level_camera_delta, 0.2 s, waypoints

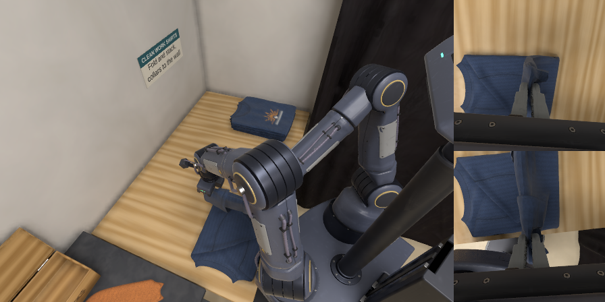R 85 738 414, -13 97 20, 38 -13 91, 8. L -91 738 488, -8 98 18, 38 -14 91, 5. Base. Camera 980, -3 74 67, 100 5 0

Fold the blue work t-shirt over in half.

R500500500501500500497 L499500499500500500495 B500500500
